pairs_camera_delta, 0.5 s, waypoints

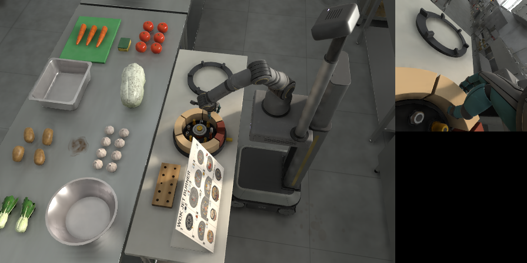R 81 -90 1841, -3 64 76, 61 -59 53, 35, tips 13 14 105, 18 62 106, 3 61 106. Base. Camera 1560, -1 -56 -83

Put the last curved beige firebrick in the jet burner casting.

position x=+0 y=-13 z=-15 rotation rx=+0.0 ry=-0.2 rz=-0.4 grip=+15 thumb thumb_x=+0 thumb_y=-6 thumb_z=+0 index index_x=+0 index_y=+9 index_z=+0 middle middle_x=+0 middle_y=+8 middle_z=+0 | base forward=+0 left=+0 turn_left=+0.0
